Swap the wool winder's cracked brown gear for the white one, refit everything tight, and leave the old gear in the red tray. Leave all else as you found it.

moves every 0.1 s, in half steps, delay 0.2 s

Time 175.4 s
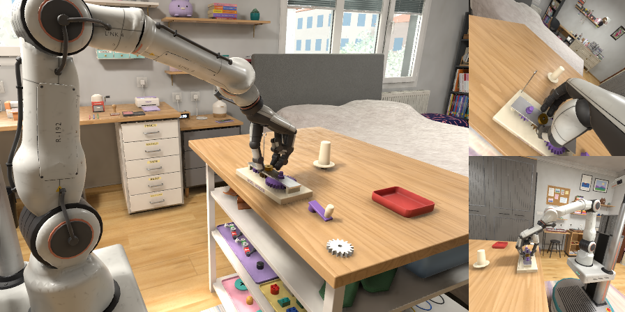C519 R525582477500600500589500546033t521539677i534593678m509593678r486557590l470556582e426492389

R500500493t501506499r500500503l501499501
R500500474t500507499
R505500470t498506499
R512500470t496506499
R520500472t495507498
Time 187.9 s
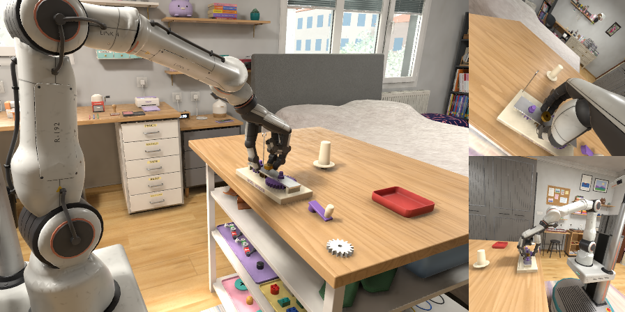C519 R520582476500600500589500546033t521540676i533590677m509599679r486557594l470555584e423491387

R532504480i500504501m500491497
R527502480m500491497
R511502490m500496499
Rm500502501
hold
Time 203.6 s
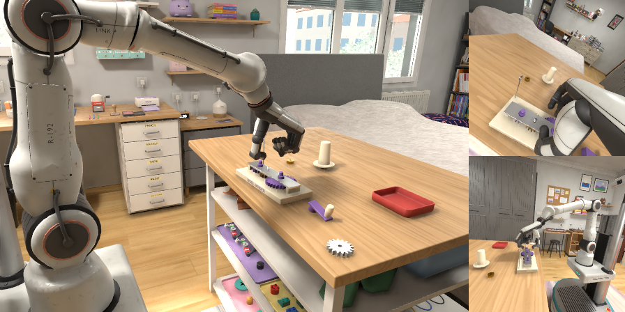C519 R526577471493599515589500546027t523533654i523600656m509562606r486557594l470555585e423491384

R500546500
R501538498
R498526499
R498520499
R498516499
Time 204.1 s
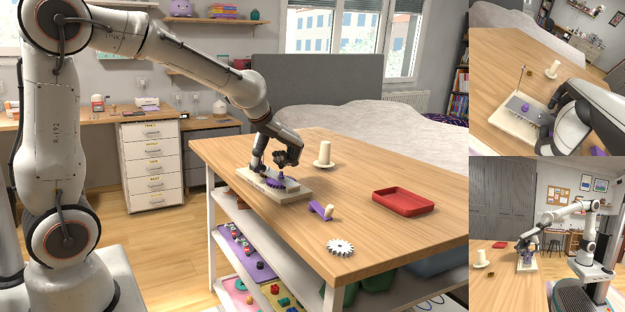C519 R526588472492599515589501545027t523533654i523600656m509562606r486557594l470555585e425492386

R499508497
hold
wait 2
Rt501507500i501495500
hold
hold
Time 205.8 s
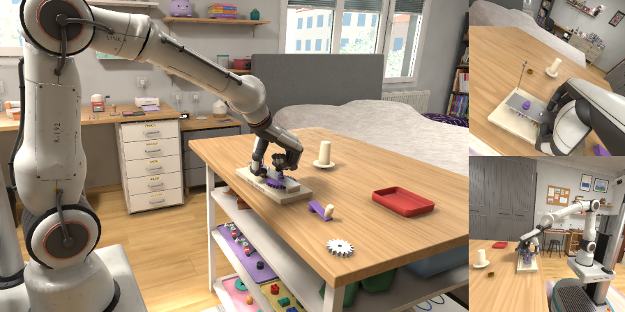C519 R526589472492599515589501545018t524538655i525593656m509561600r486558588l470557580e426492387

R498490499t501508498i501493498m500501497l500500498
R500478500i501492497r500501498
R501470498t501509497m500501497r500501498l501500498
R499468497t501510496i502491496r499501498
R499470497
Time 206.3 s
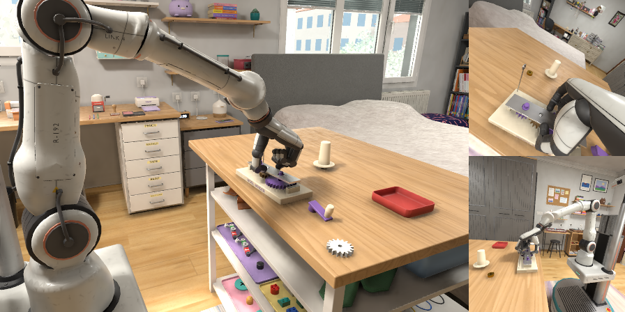C519 R526585472492599515589500545018t524538655i524593657m509563596r486559585l470557577e425492386

R500476500t501511496i502490496m500500498r499501498l500501498
hold
Rt501512495i502488495m500501498r500501498l500501498
hold
Rt501514495i502487495m500501498r500501498l500501498
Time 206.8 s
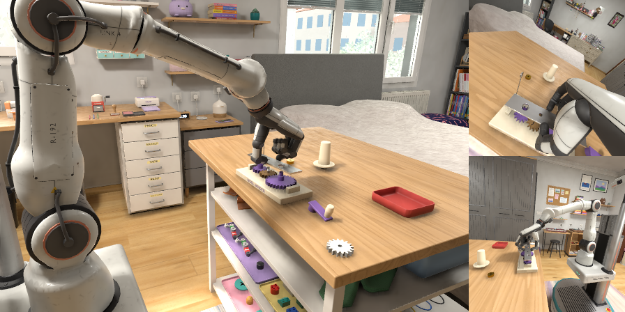C519 R526580472492599515589501545019t524538655i525593657m509564592r486560582l469559574e424491385

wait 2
R501482498i502487494m500500498r500501498
R504458498
R506430499
R509414501
R519402503503500499500
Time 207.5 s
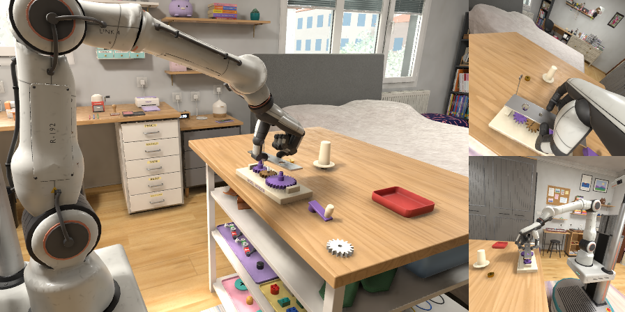C519 R527574472492599515589501545019t524538655i525593657m509564589r486561580l468559573e423491384

R534404505
R565428510
R592460516
R604490519502500501500
R604510519
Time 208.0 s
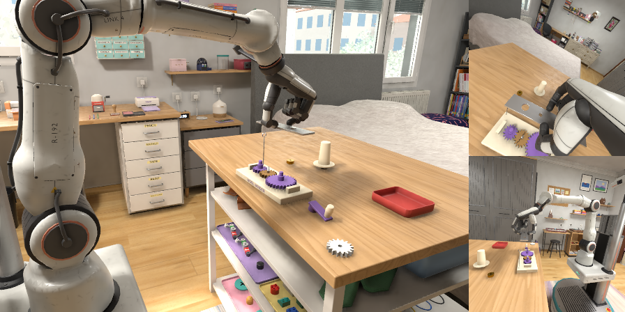C519 R541551475492598516589500545019t524538655i525593657m509564589r486561579l468559573e432493390

R590542515503500499500
R572574510504500498500
R543598506
R522608502
R512612500504500498500
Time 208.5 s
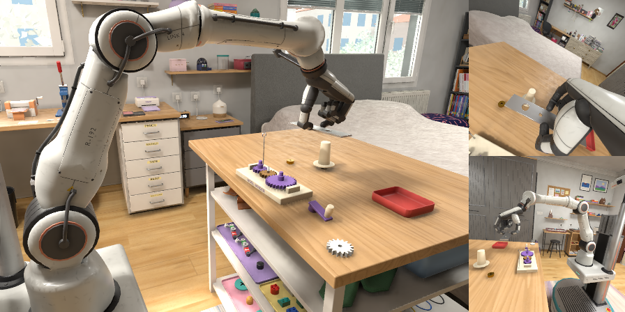C519 R563564479490598517589501546019t524538655i525593657m509564589r486561579l468559573e451500399

R510612499
R507602500
R504586500
R501562498502502497500
R498544496
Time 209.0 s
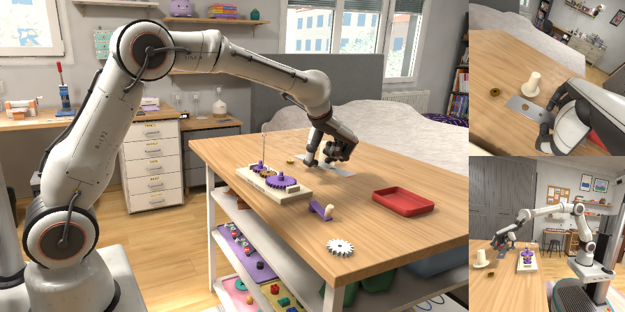C519 R566591480491598518589500546019t524538655i525593657m509564589r486561579l468559573e457504402

R497526498
R498518499500500500500
R498510499
hold
hold
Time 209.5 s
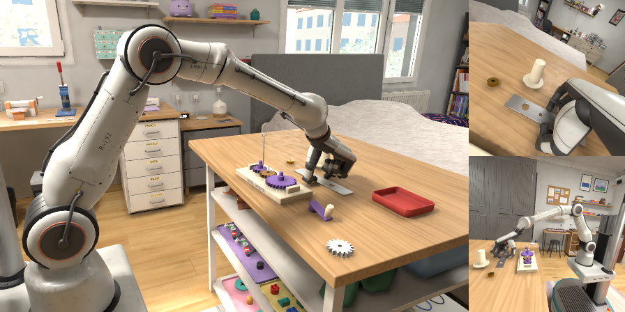C519 R566598479492598519589499546019t524538655i525593657m509564589r486561579l468559573e458504402

Rt501507497i501493497
Rt500501500i500499500
Rt500499500i500501500
Rt500498500i500502500
Rt500497500i500503500
R498502499t499496500i499504500
Rt499494501i499507500m500499506r500497504l501498503
Rt499494500i499507500m500499508r500496505
Ri499505500m500500508r500497509l501497508
R497500498t499496501i499504500m500500508r500499506l500499505
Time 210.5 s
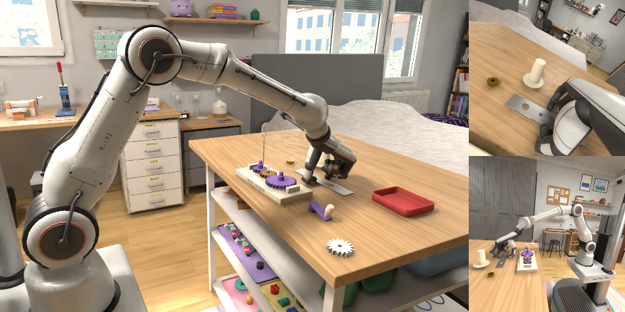C519 R566598479492598519589499546026t524534655i524599657m509563592r486559582l469558574e458505402

R494484498t500493508i498506505m500499507l501499504
R488466497t500494508i498505505m500499506r500500503l501500502
R466448495502500501500t498499503i499501503r500500503l501500502
R443442492503500502500t499504498i500497500m500500502r500500503l500500503
R425438490503500502500r500500503
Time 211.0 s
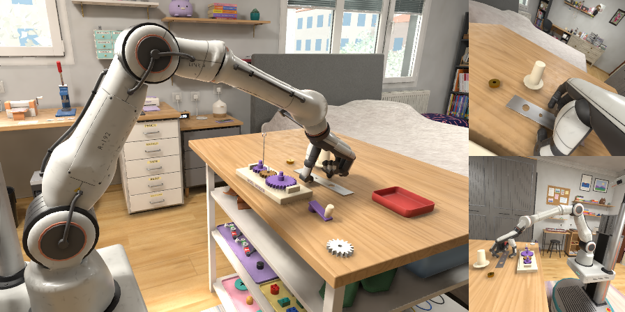C519 R562592479491598519589499546038t523525662i522607661m509562604r486557591l470556581e454502400

R415440488l500500502
R405454489502500504500l501500501
R399472490
R405492489502498504500
R418504490502498504500
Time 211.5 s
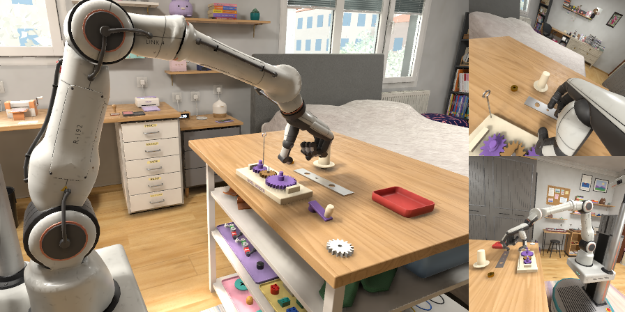C519 R541579477491597522589498545032t522529659i522604661m509562605r486557593l470556584e433493390

R439508492
R461506494500500504500
R481504497
hold
hold
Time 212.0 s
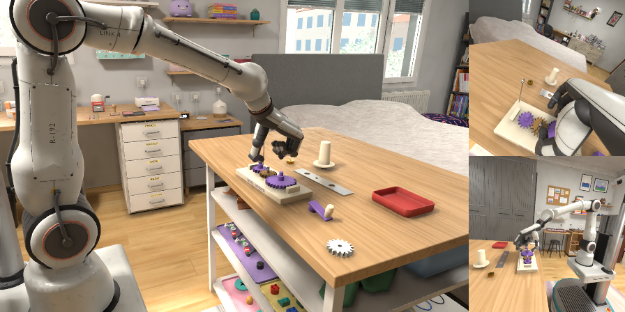C519 R525579475489597524589499545032t522529659i522604661m509562605r486557594l470556584e423491385

hold
hold
hold
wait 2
R499514497500498500500
R499530497
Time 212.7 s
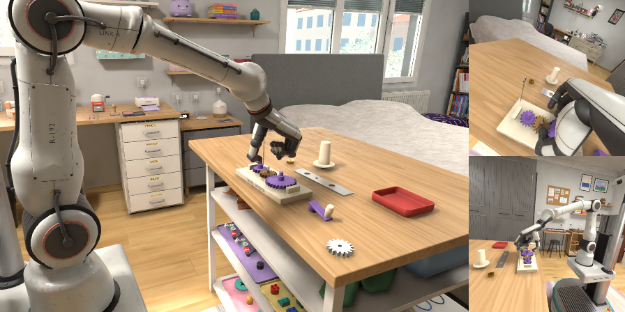C519 R524579475488597523589500545032t522529659i522604661m509562605r486557594l470556584e423491385

R500540500
R500540500
R499532497
R499524497
R499518497
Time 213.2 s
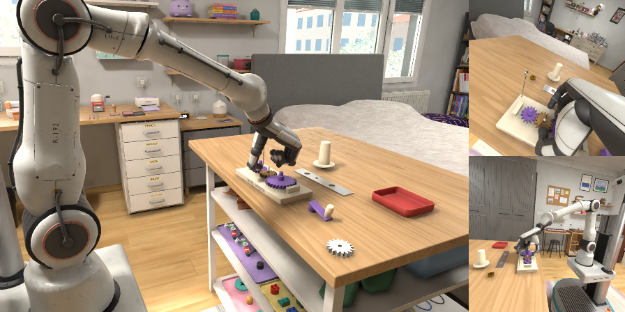C519 R524588475488597523589500546032t522529659i522604661m509562605r486557594l470556584e426492387

R498516499
hold
hold
hold
hold
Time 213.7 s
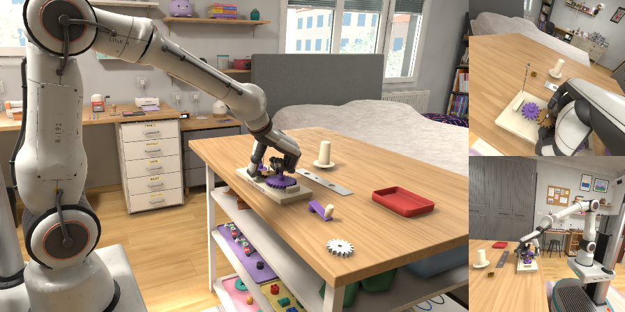C519 R524591475488597523589500546032t522529659i522604661m509562605r486557594l470556584e427492387

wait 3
R500502500t501505496i501495496
hold
R498500499500498500500
Rt500498502i500501500
Rt499500502i500499500m500500499r500500499l500500499
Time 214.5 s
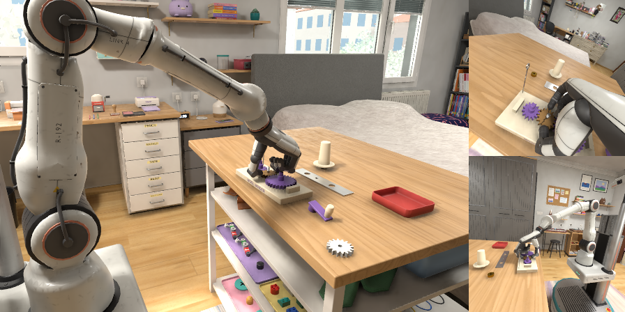C519 R524591476488597523588500547026t523534655i523599657m509562605r486557594l470556584e427492387

R501502498t501503498i501496498m500500496r500500496l500500497
Rt501505496i501495498m500499495l501500496
Rt500499499i500499499m500500502r500500502l500500502
R499498497t499501500i500497499m500500502r500500502l500500502
R499492497t500505500i501494498m500501498r500501498l500501499
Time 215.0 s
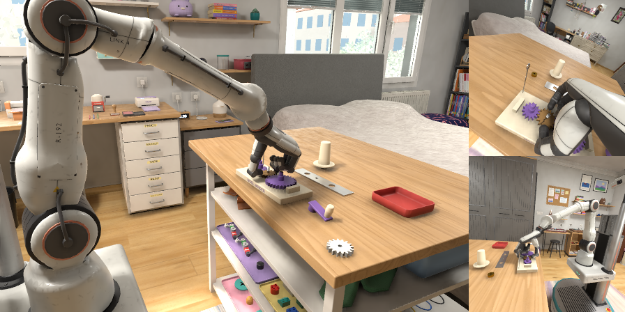C519 R524591476488597523588500547026t524533655i524598656m509561602r486557591l470556582e427492387

R498486499t500507499i501493498m500500495r500500496l501501496
R498484499m500500495r500500496
R499480497m500500496r500500496l501501497
R499474497m500500496r500501496l501501497
R501472498m500500496r500501496l500501497
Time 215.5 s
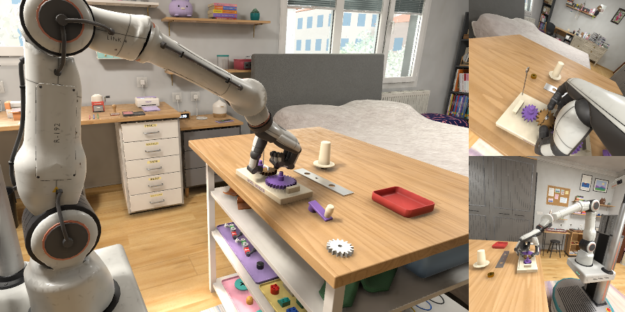C519 R524587476488597523588500547026t523533656i524597656m509562598r486557588l470557579e426492386

R501472498m500500496r500501496l500501497
R499482497m500500496r499501496l500501497
R498492499m500500496r499501496l500501497
hold
Rm500502498r500502498l500501498
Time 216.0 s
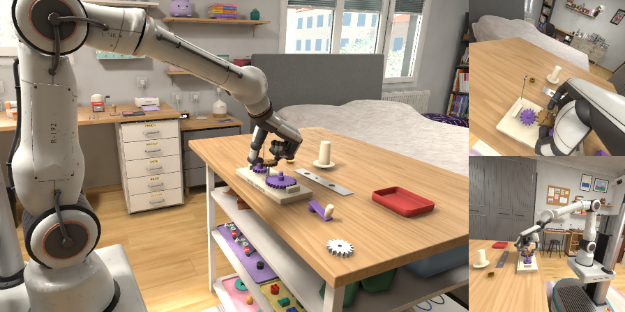C519 R524581476488597523588500547026t523533656i524597656m509562592r486559582l469559574e424492385

hold
R508502495500504500500
R522502488500510500500
R543502478500516500500
R564500470500522500500
R579502462500526500500
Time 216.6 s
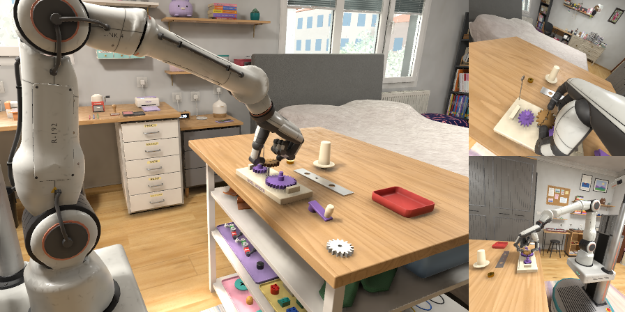C519 R528581474489597523591500542027t523533656i524597656m509564590r486560580l469560572e426492386

R588502459499530497500
R595502456499534497500
R595502456499534497500
R596502454499534497500
R596500457499534497500
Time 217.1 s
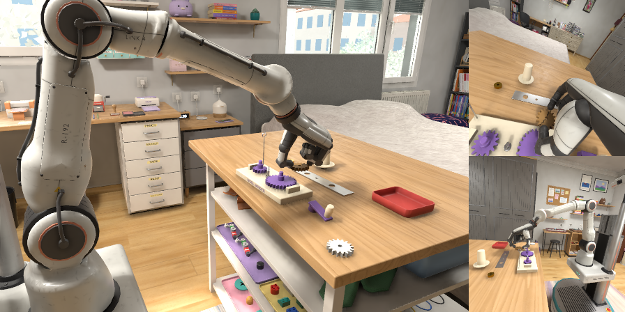C519 R551581464495596526599501517027t523533656i524597656m509564590r486560580l469560572e437494391

R596500457499534497500
R596500457497534498500
R595502456497534498500
R595502456498536496500
R594502458499536497500
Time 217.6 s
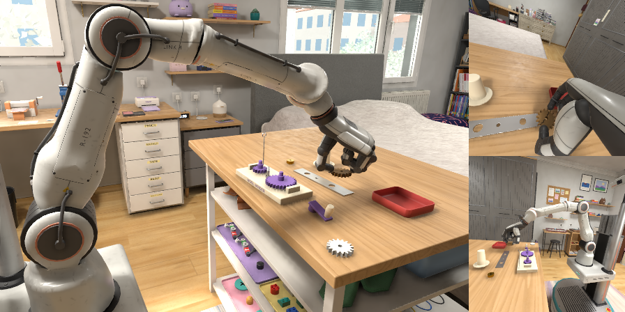C519 R581581451503597526598501483027t523533656i524597656m509564590r486560580l469560572e452500396

R592500459499534497500
R590500460498532496500
R578500464498528496500
R559500474499522497500
R542502482499516497500
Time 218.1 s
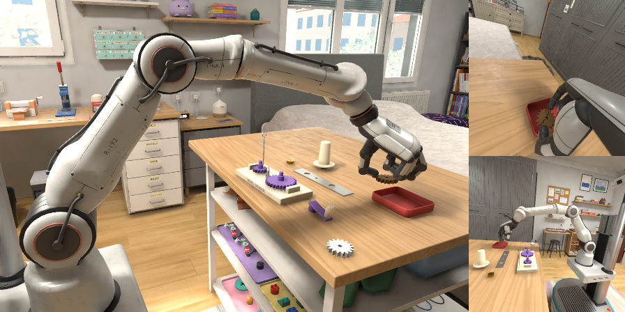C519 R605581440511597523589501454027t523533656i524597656m509564590r486560580l469560572e470512400

R524502489499510497500
hold
R501498498
hold
hold
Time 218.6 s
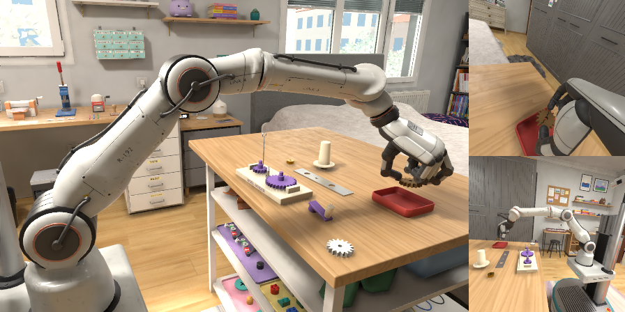C519 R612581438514596523585500447027t523533656i524597656m509564590r486560580l469560572e475517402

hold
hold
R495518504
R490536508498498499500
R490548508
R494548506
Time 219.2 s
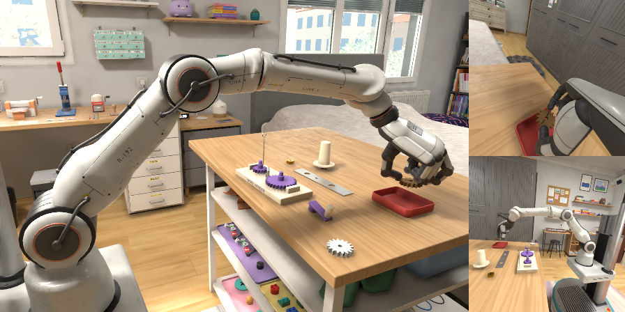C519 R611585439514597522585500448027t523533656i524597656m509564590r486560580l469560572e475517402

R496542502
R497532501
R498522499
R498516499
R498510499
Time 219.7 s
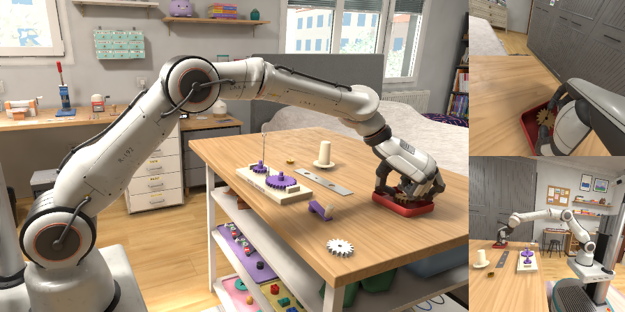C519 R611595439514597522585499448027t523533656i524597656m509564590r486560580l469560572e476517403

hold
R498506499
hold
Rt501505498i501495498m500500499
R498504499t500502500i500498500m500500499
Rt500499501i500501500m500500501
Rt498499503i500502500m500500501
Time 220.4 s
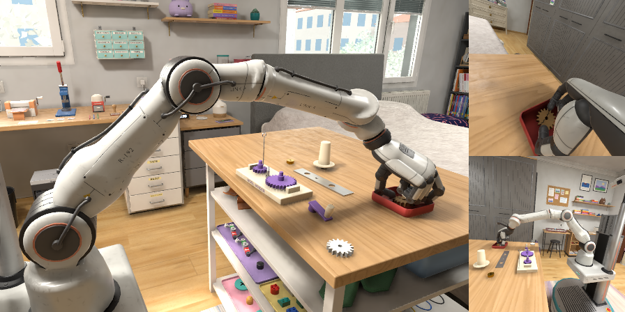C519 R611595439514597522585500448027t523533656i524597656m509564589r486560580l469560572e476518403

R498502499
Rt499499502
hold
Rt500499501
hold
R498498499t500497503i499503500
R498488499t498498503
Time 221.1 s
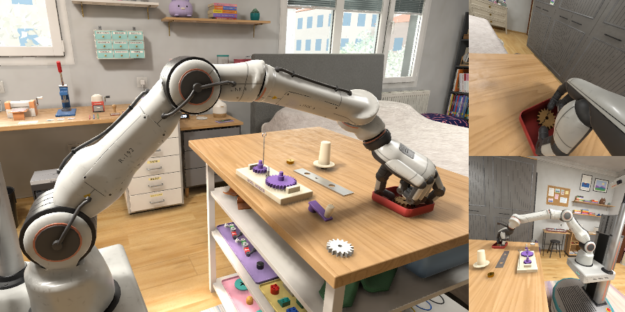C519 R611596439514597522585500448029t522532659i524599656m509564590r486560580l469560572e476518403

R497476498i499503501
R491464492500496500500t498500501i499503505m500499504r500499502l501498503
R480462483502492501500t502501497m500498509r500495505l500498504
R457474463502484501500t502500497m500498511r500498509l500497508
R437488443500474500500m500499510r500499506l500499505
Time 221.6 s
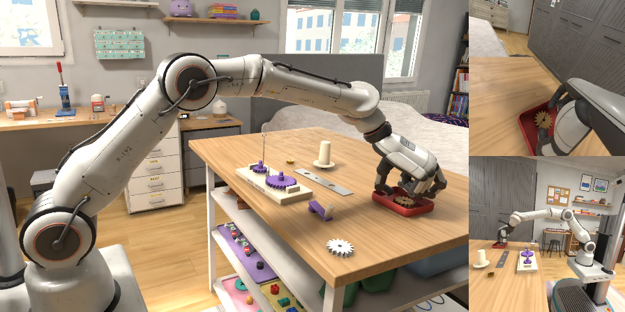C519 R609589438513597522587500451032t520530662i522604660m509563594r486558582l469558575e473514401

R426496434502470501500m500500506r500500504l500500504
R423496432501470503500m500500504r500500503l501500502
R423498432501470503500r500500503l501500502
R423498434502468501500r500500503l501500502
R425498435501468503500r500500503l500500502
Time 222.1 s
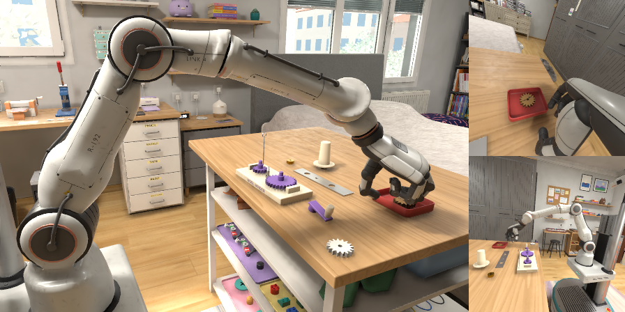C519 R587587419506597525598499478032t522530659i522604661m509562605r486557591l469557582e454500388

R425496435501470503500l500499502
R427496436502470504500
R427498436502470504500l501499501
R427496436502470501500
R425496435502468501500
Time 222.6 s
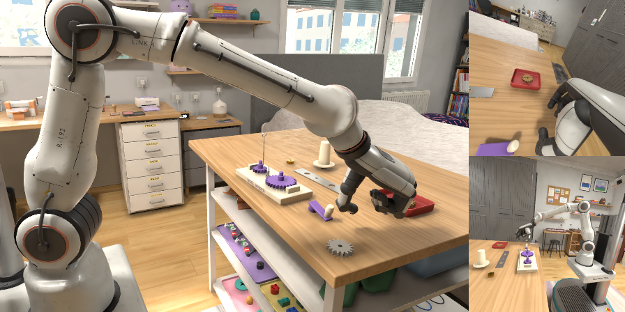C519 R569586404500597526600499503032t522530659i522604661m509562605r486557593l469556584e439494380

R431496441501470503500
R442498449501476503500
R457500463502482504500
R471502474501486506500
R484502488
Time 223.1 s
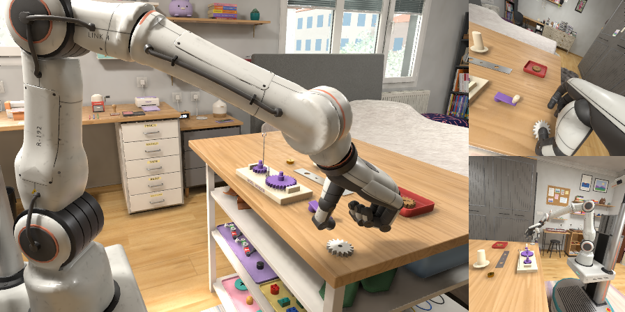C519 R552585389495597525597498526032t522530659i522604661m509562605r486557593l470556584e429492378

hold
hold
R500500500
hold
hold
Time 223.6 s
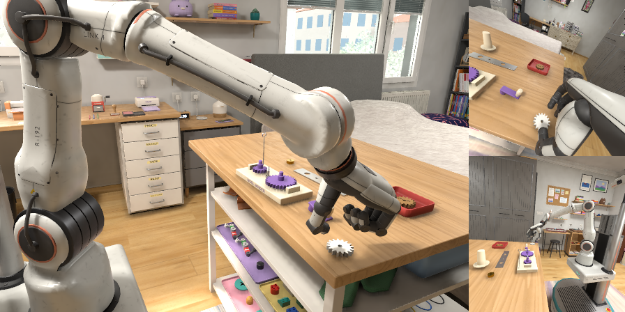C519 R550585388492596525596500529032t522530659i522604661m509562605r486557593l470556584e430492377

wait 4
R499504502
hold
hold
hold
R500506500500494500500
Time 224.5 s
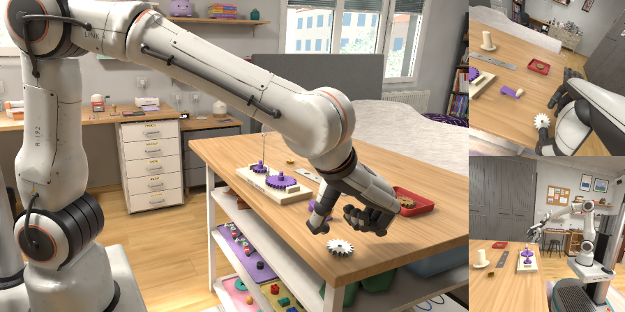C519 R550585388492596525596501529032t522530659i522604661m509562605r486557593l470556584e430492377

R503510502499488497500
R507516504501484498500
R509522504500480500500
R508532503500484500500
R505540503500490500500
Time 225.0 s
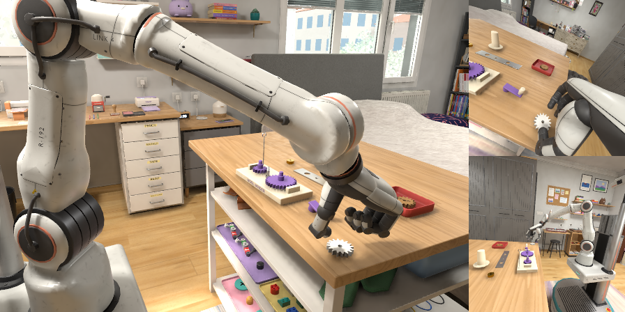C519 R551588389490597524592500540032t522530659i522604661m509562605r486557593l470556584e436493376

R501534503
R499528502
R498520499501500498500
R498518499
hold
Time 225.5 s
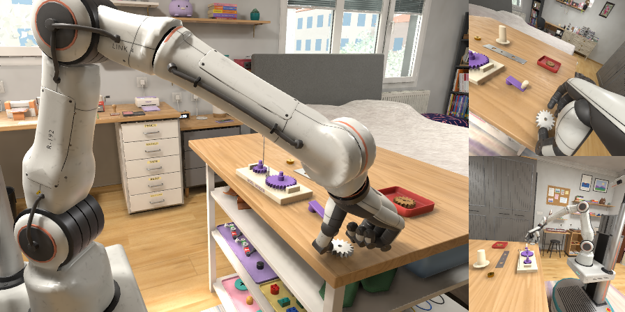C519 R552596389488597523589500545032t522530659i522604661m509562605r486557593l470556584e441494375

hold
Rt501502495i501497495
Rt501505495i501495495
Rt501504496
Rt501503499i501496499
Rt500499501i500495500
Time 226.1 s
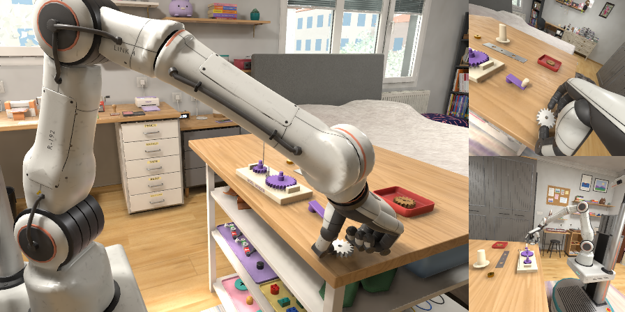C519 R552598389489597523590500545026t523534654i523600656m509562605r486557593l470556584e441495375

Rt500500502i501497499m500500499
Rt500505501i501495498m500500496r500500496l500500497
Rt500510499i501493497m500499495l501500496
Rm500500495r500500496
Rt500510496i501492498m500500495r500500496l501501496
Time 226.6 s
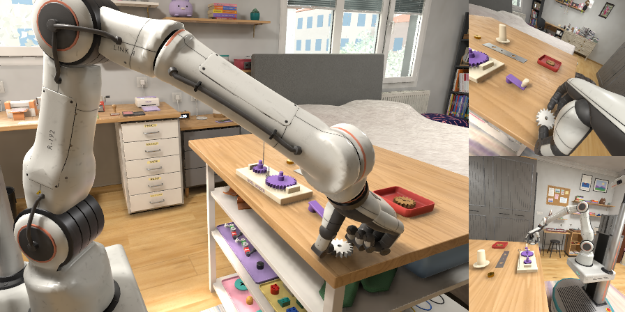C519 R552597389489597523590500545026t523532657i524598656m509561602r486557590l470556582e441495375

Rm500500496r500500496
Ri501492497m500500496r500501496l501501497
Rm500500496r500501496l500501497
Rm500500496r499501496l500501497
Rm500500496r499501496l500501497
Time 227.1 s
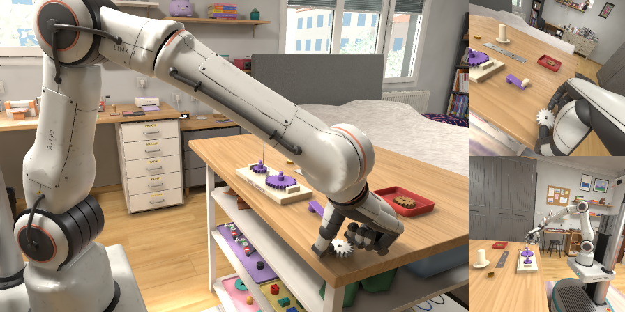C519 R552597389489597523590500545026t523533656i523599657m509562594r487558584l470558576e441495375

R498492499m500501497l500501497
R498482499
R500476500m500502498r500502498l500501498
R500480500
R499488502
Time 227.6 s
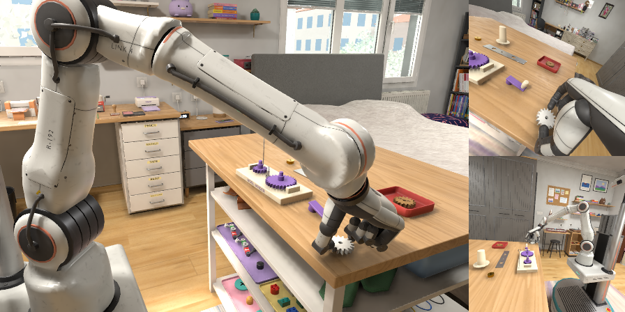C519 R552594389489597523590500544026t523533656i523599657m509563590r486559581l469559573e440494375

Rr499502499
hold
R498502499
R497500501
R493496515
R489490531
R484482551
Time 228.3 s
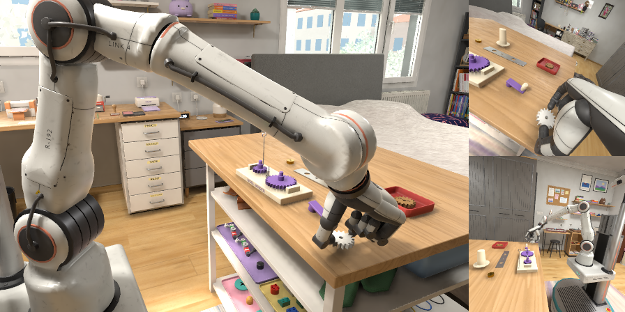C519 R551592390489597523590500545027t523533656i523599657m509564589r485561579l469559572e438494376

R476476568498500499500
R473470580
R470466588
R470466592500498500500
R468466591498498499500
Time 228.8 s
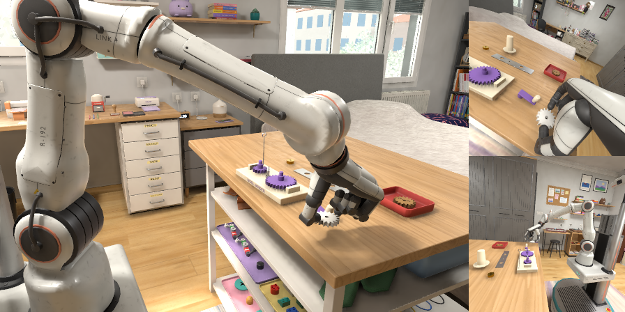C519 R546586407489597523590500544027t523533656i523599657m509564589r485561579l469559572e428492380

R468470591
R470474592
R468484594500500500500
R468490598
R467498595
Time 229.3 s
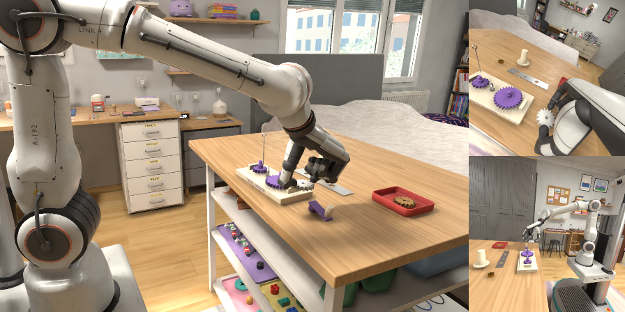C519 R538578432489597521589500545027t523533656i523599657m509564589r485561579l469559572e420491381

R468504594501500498500
R468508594
R467508595501500498500
R472506589
R475506576
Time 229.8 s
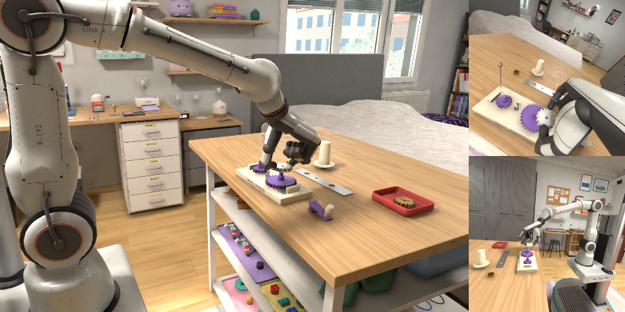C519 R529578459490597520589500545027t523533656i523599657m509564589r485561579l469559572e420491382

R479510558
R486516536500500500500
R494520517
R497522505
R498514499
